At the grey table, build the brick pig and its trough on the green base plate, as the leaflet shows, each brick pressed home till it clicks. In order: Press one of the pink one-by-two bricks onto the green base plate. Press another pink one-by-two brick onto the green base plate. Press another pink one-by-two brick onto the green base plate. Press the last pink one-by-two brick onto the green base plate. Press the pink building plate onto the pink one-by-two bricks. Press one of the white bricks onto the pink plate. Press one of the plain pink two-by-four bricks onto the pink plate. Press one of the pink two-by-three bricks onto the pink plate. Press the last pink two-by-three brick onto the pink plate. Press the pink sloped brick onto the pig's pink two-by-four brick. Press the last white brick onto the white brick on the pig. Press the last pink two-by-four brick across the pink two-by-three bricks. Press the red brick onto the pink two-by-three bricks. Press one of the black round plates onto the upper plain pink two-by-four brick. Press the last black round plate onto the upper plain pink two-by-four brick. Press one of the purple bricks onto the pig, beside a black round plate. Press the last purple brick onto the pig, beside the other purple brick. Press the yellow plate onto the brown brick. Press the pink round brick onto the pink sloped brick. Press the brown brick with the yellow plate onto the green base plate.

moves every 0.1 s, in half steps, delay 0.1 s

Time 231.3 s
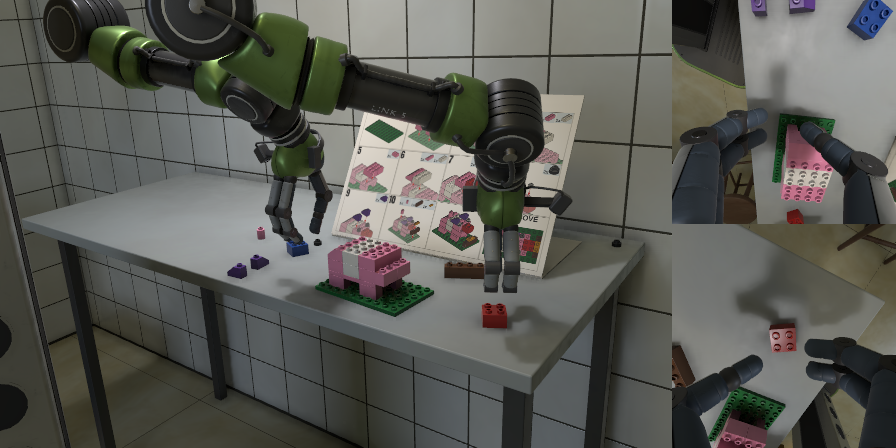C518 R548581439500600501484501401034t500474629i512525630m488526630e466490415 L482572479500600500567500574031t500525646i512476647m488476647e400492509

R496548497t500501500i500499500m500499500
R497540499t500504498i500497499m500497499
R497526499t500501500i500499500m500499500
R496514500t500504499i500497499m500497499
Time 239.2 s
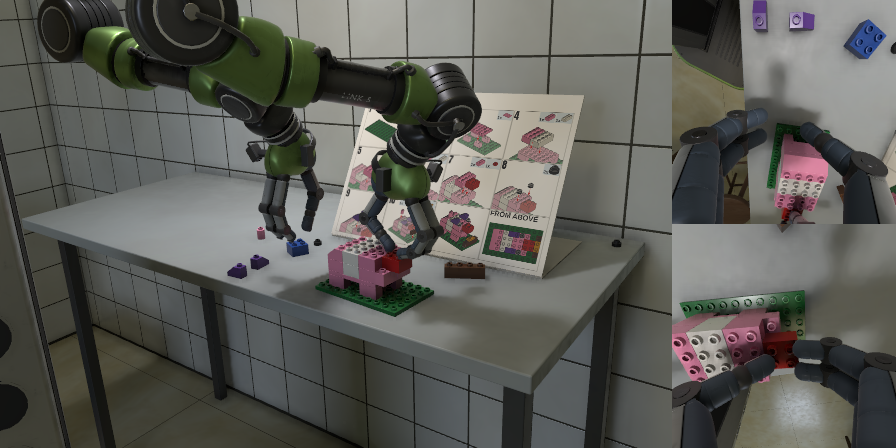C518 R517577461495600495572501431016t500483628i512516630m488516630e459492419 L478572484500600500562500578031t500525646i512476647m488476647e395493512

R484468512500502500500t500487501i500513500m500513500 L403500609502450499500
R467468524500506500500t500489501 L399500614502444499500
R441474548501514497500 L397500615500442500500
R415482569501522497500 L397500615500440500500
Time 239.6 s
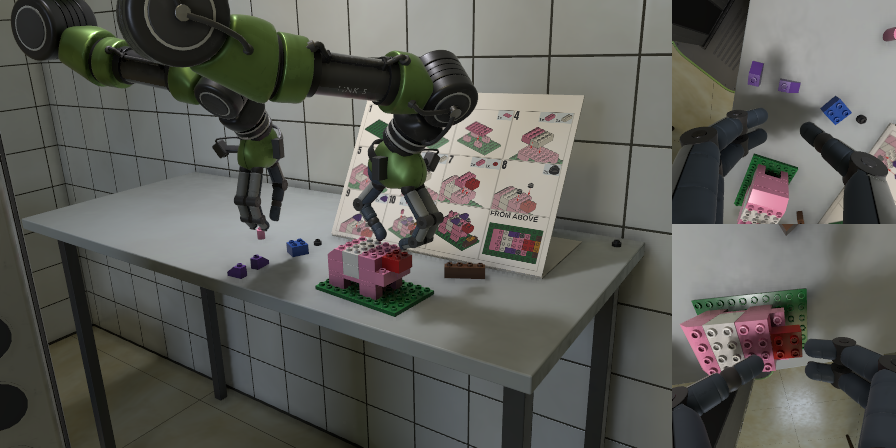C518 R515573462495600495572501430038t500472629i512528630m488528630e456492418 L464572500500600500541500591031t500525646i512476647m488476647e381491518

R392488586503530496500t500498500 L399500614500442500500
R380494596503536496500 L400500611502446499500
R375500601505540496500 L408498601503454501500
R371504602505542496500 L421498586503464501500
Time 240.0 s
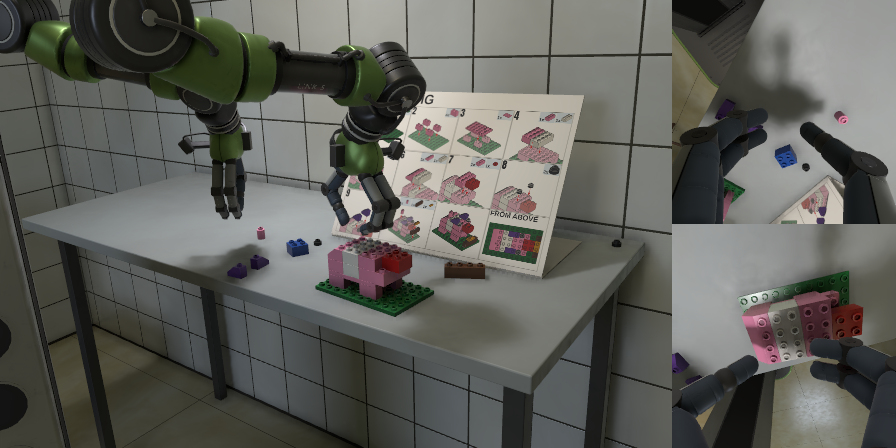C518 R501571474496600496561499421045t500469629i512530630m488530630e446493413 L447572519500600499510501600031t500525646i512476647m488476647e366487518

R373512602505544496500 L442498565503474501500
R375522601505542496500 L460500543503484501500
R388532590505536497500 L478500524
R404538578505528497500 L490500511
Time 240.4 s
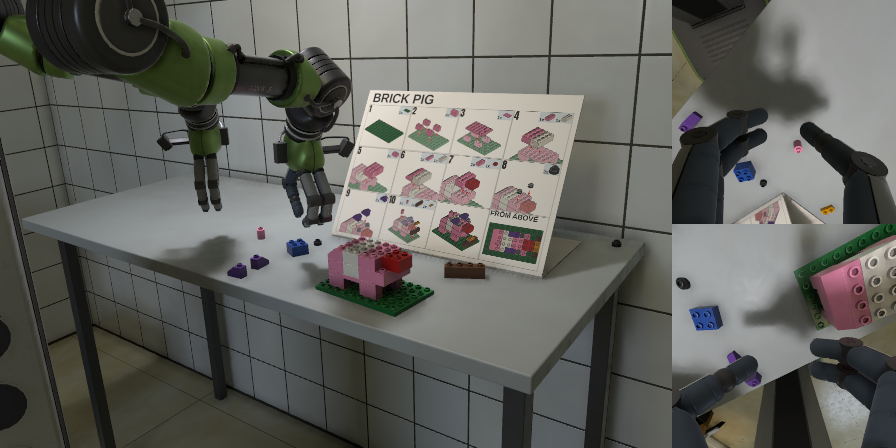C518 R480572490499600497541498409045t500468629i512530630m488530630e442492407 L436571530500600500492500600031t500525646i512476647m488476647e358484510

R428536558504520498500
R452528538504514498500 L498500501500500500500
R473518522
hold
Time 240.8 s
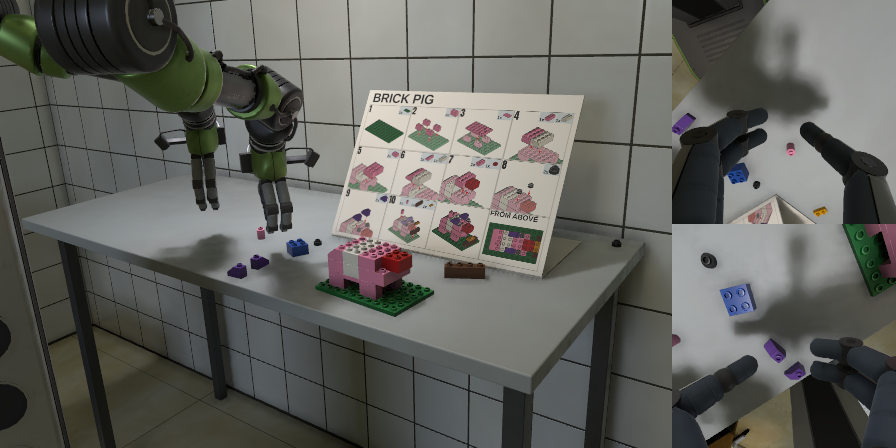C518 R467578501500600499529499404045t500468629i512530630m488530630e444492409 L435572532500600500491500600031t500525646i512476647m488476647e357484509

hold
hold
hold
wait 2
R501500497 L502500499
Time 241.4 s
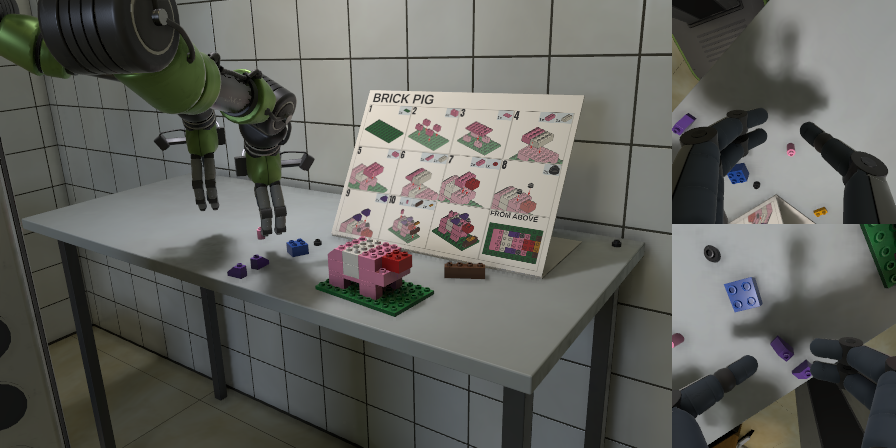C518 R466579502500600500527500404045t500468629i512530630m488530630e445492409 L435572532500600500491500600031t500525646i512476647m488476647e357484509

hold
R503500496
R501500497
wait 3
B503496506
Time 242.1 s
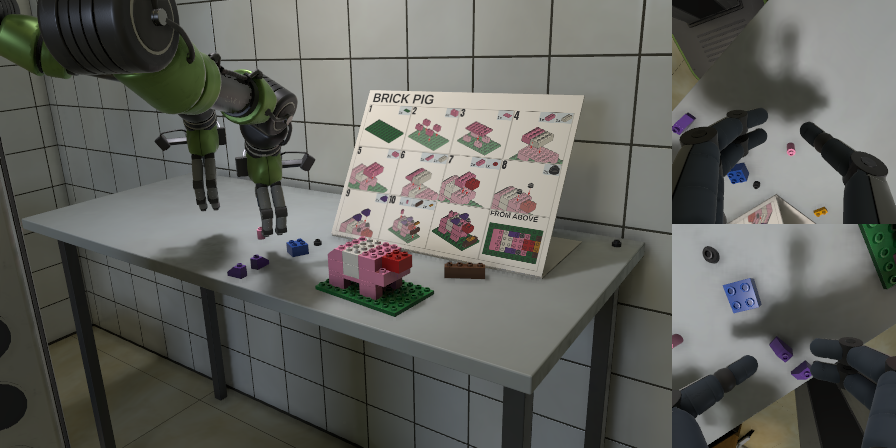C518 R466579502500600500527500404045t500468629i512530630m488530630e445492409 L435572532500600500491500600031t500525646i512476647m488476647e357484509

B507490517
B513484531
B518478543
B523472554
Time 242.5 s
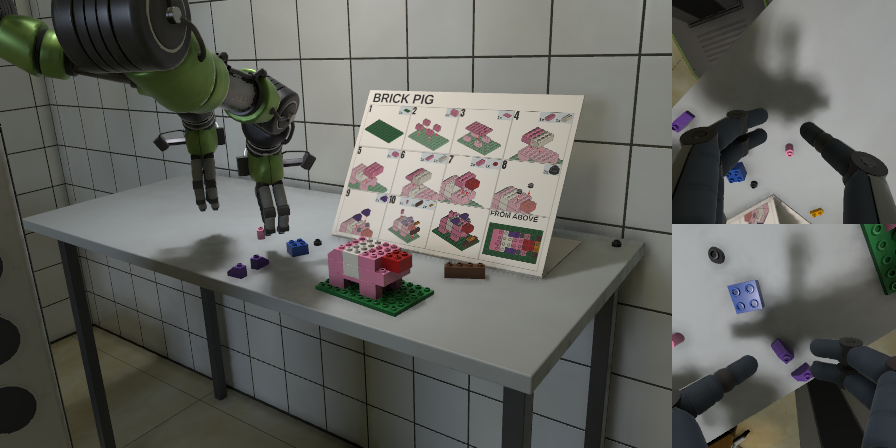C518 R467579503500600500532500405045t500468629i512530630m488530630e450492409 L435572532500600500486500599031t500525646i512476647m488476647e359484505

B527467563
B531464570
L502500499 B533461575
B534460578
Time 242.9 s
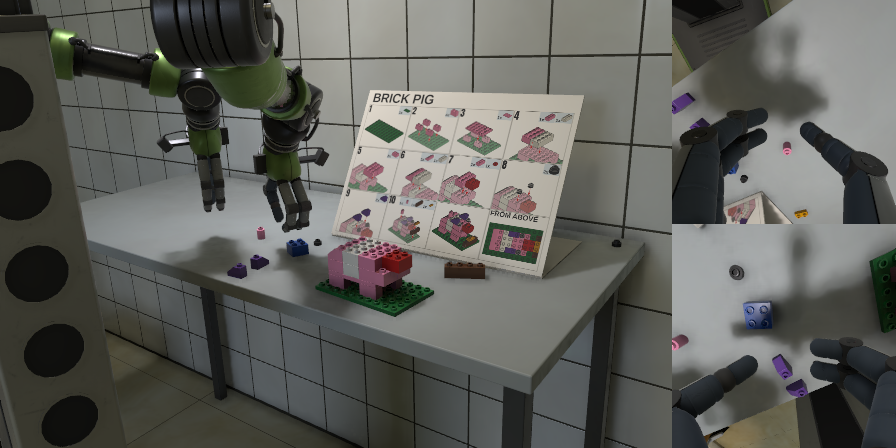C518 R474579507500600500548500412045t500468629i512530630m488530630e473492412 L437572529500600500469500595031t500525646i512476647m488476647e366484490

B534460579
B534461578
B533462575
B530464569
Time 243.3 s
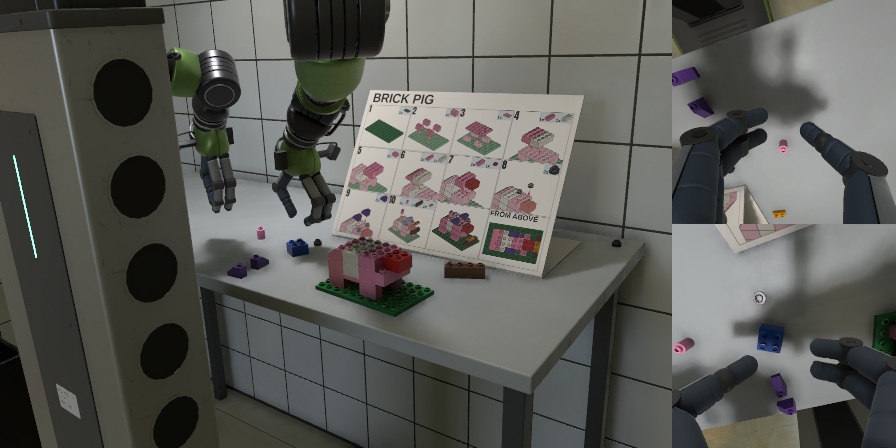C518 R480579514500600500567500425045t500468629i512530630m488530630e502492422 L440572527500600500448500586031t500525646i512476647m488476647e380484473

B527468562
B522473552
B517479541
B512485529
